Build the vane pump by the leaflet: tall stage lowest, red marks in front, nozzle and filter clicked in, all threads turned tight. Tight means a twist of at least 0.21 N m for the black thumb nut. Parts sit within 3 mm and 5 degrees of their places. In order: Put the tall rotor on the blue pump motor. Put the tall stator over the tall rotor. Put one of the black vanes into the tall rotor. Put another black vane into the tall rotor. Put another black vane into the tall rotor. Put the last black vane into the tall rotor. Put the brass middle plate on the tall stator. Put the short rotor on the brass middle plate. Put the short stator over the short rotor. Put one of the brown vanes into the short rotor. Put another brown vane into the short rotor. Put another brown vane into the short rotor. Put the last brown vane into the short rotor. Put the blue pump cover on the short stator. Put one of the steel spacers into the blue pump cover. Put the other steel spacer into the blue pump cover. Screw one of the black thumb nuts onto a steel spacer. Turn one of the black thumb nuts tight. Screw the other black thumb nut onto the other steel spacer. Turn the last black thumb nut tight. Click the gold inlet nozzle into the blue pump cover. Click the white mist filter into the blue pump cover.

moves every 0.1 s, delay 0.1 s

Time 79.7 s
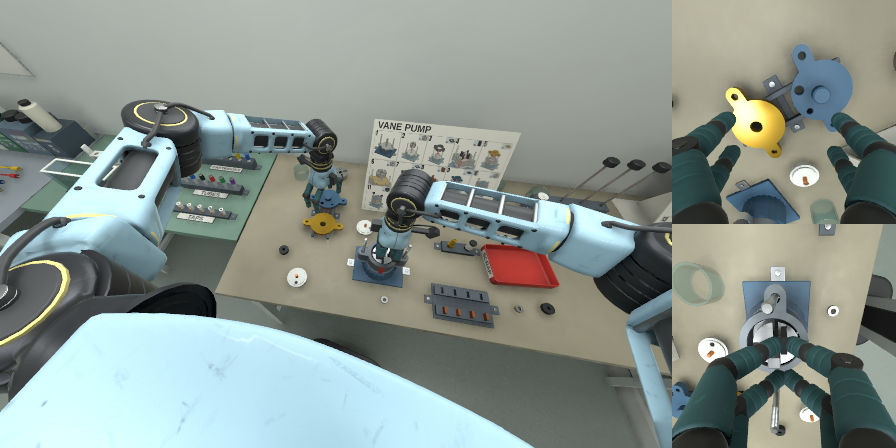C556 R533627318499600500483500401000t519492630i519508630m481505630r481495630e594556274 L491636370500600500563500577088t519552631i519448631m481447631r481553631e434552328 E521557

hold
hold
R502503503
R503506507500501501500
R503508508
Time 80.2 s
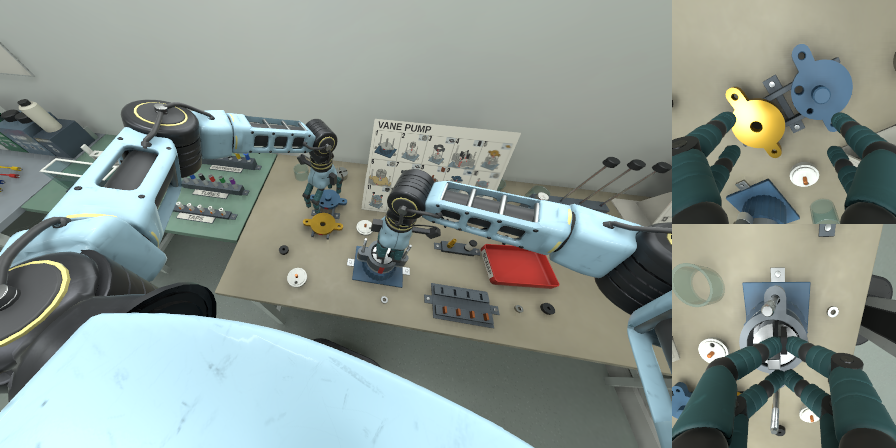C556 R533627318499600500483500401000t519492630i519508630m481505630r481495630e594556274 L491636370500600500563500577088t519552631i519448631m481447631r481553631e434552328 E521557

R502508505
R500508502
R500509500500500500500
R500510499
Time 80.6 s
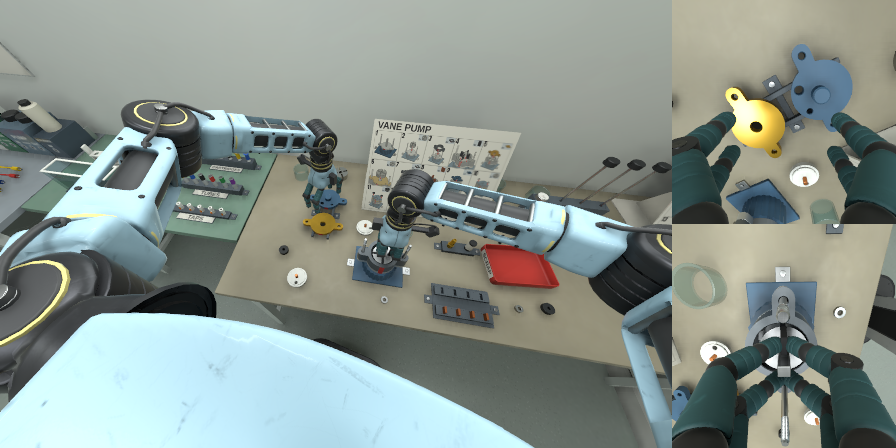C556 R534630320498600500482499402000t519492630i519508630m481505630r481495630e593558274 L491636370500600500563500577088t519552631i519448631m481447631r481553631e434552328 E521557

R500510499
R499509499
R499508499
hold
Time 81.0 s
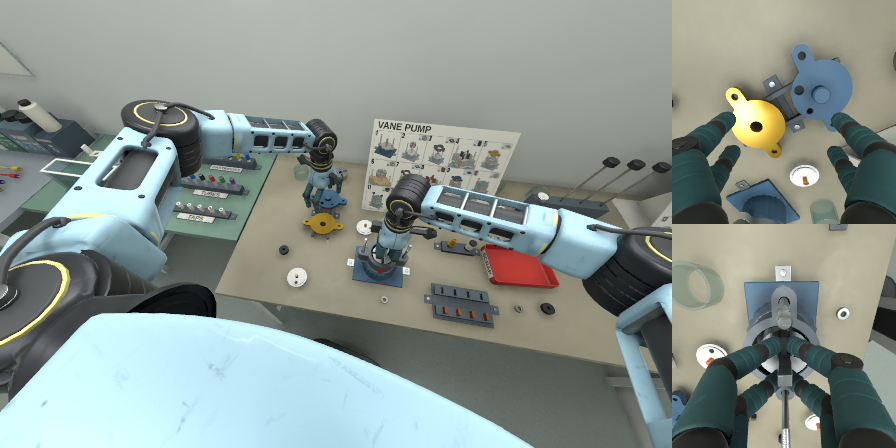C556 R534633321499600500482499402000t519492630i519508630m481505630r481495630e593559274 L491636370500600500563500577088t519552631i519448631m481447631r481553631e434552328 E521557

hold
hold
hold
Rt500511495i500482491m500484491r500515491
Rt500504499i500494498m500495498r500505498
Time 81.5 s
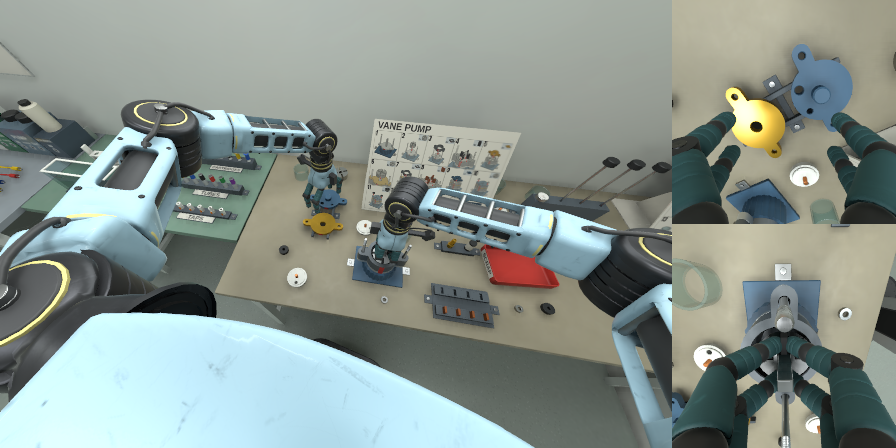C556 R533634321499600500482499402000t519492630i519508631m481505630r481495630e592560274 L491636370500600500563500577088t519552631i519448631m481447631r481553631e434552328 E521557

Rt500499500i500501500m500501500r500499500
Rt500497500i500503500m500503500r500497500
Rt500495500i500505500m500505500r500495500
Rt500494500i500506500m500507500r500493500
Ri500504500
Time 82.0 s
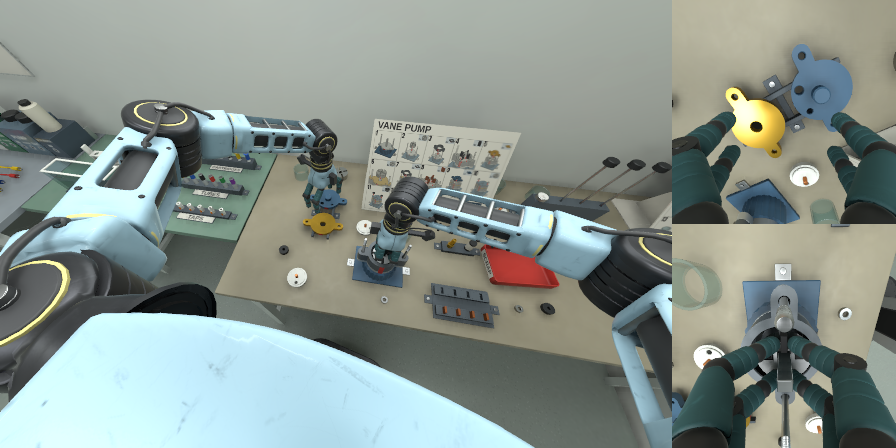C556 R533634321499600500482499402008t519488631i519512631m481509630r481491630e592560274 L491636370500600500563500577088t519552631i519448631m481447631r481553631e434552328 E521557

Rm500505501r500495501
hold
hold
hold
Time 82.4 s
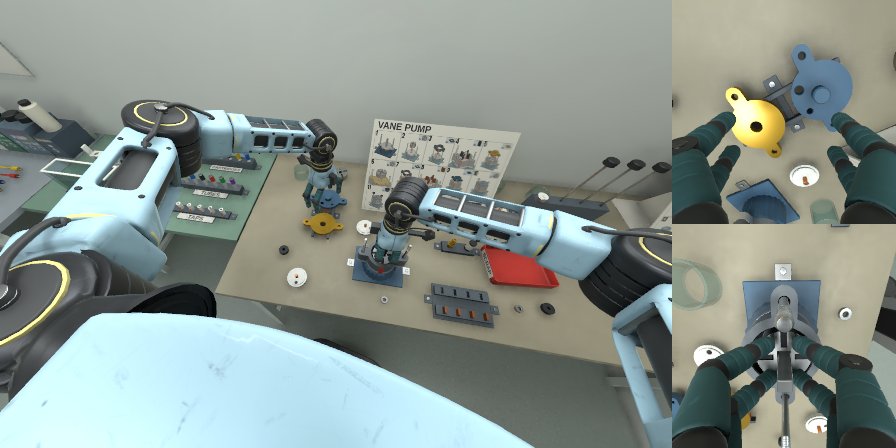C556 R533634321499600500482499402015t519484631i519515631m481514631r481485631e592560274 L491636370500600500563500577088t519552631i519448631m481447631r481553631e434552328 E521557

R501492498t500494500i500506500m500507500r500493500 L500506493
R501482498500501500500t500482501i500518500m500519500r500481500 L499513486
R502466498500503500500t500471501i500530500m500530500r500470500 L498524475
R505453497500505500500t500468500i500534500m500534500r500466500 L497531468
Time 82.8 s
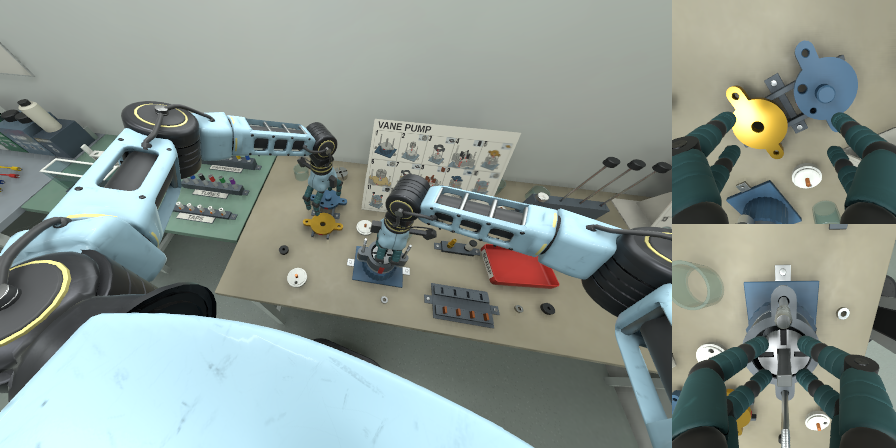C556 R533632320499600500482499402034t519474631i519524631m481524632r481476632e593559274 L491638368500600500564500577088t519552631i519448631m481447631r481553631e433552328 E521557

R517446494500507500500t500477499m500525499 L497532467501501500500
R531448489500509500500 L498528471
R547460485500510500500 L499518480
R558475481500511500500
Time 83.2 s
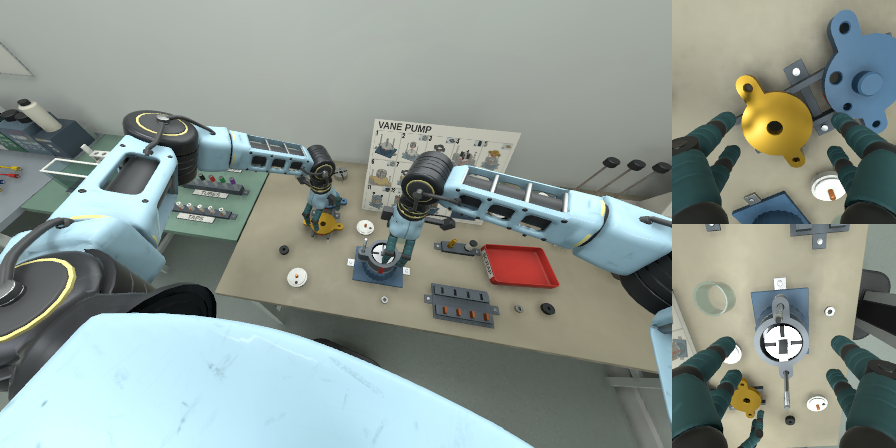C556 R539616319498600500475500403090t519447631i519553631m481552631r481447632e598553272 L490648360500600501564500577088t519552631i519448631m481447631r481553631e431555327 E521557

R565493479499512499500
R568506478499513499500
R567518478499513499500
R564527479499512499500e529504456
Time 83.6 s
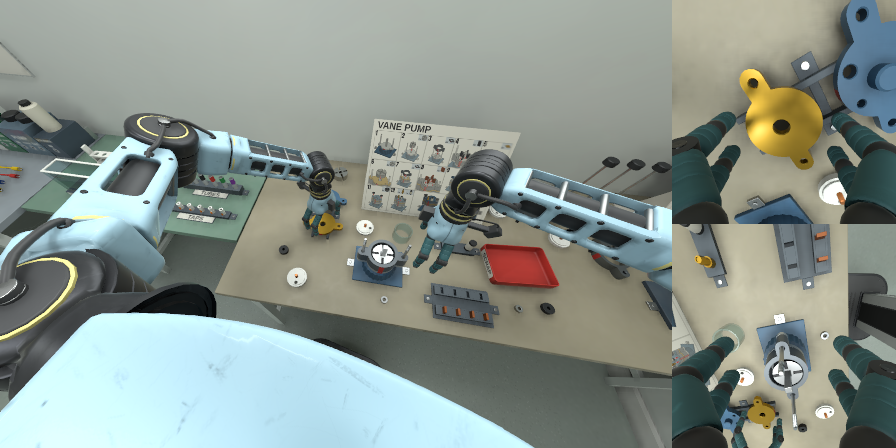C556 R557614313499600500463500407092t519446631i519554631m481553631r481446631e610550261 L489649358500600501564500577088t519552631i519448631m481447631r481553631e430556327 E521557

R560535480499512499500
R557540481500511499500
R554543482500510499500
R551542483500509499500
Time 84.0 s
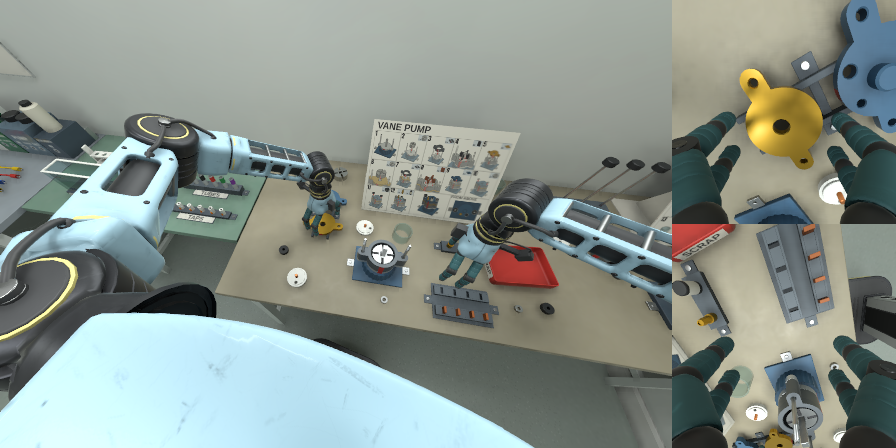C556 R576624308499600500452499412092t519446631i519554631m481553631r481446631e618552248 L489650358500600501564500577088t519552631i519448631m481447631r481553631e430556327 E521557

R542536485500507499500
R533528488500506499500
R520517492
R511509495
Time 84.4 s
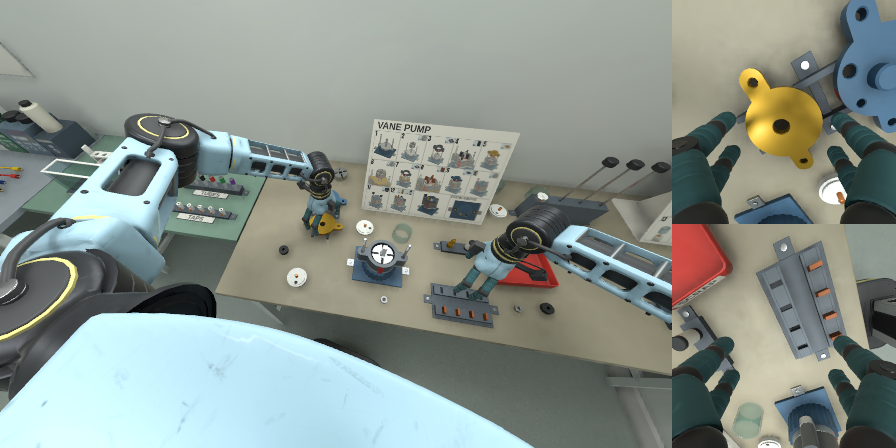C556 R588635304499600500445499416092t519446631i519554631m481553631r481446631e621555239 L489650358500600501564500577088t519552631i519448631m481447631r481553631e430556327 E521557

hold
hold
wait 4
R498499500
hold
